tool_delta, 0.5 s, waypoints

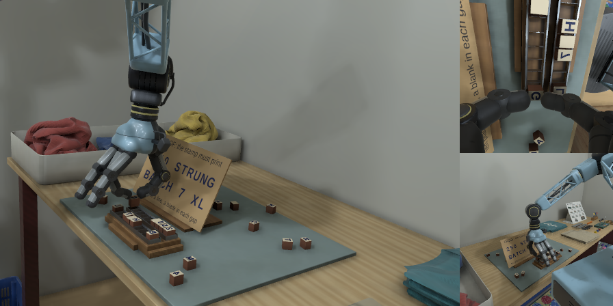R -186 378 1028, -8 99 -10, -79 -12 -60, 12, tips 0 -20 158, 30 109 169, 0 16 161, -30 109 169. Base. Camera 443, 2 25 97, 100 -8 0

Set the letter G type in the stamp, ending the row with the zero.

R500500504508500500488t500502499i500500500m500495497r500500500 B500500500
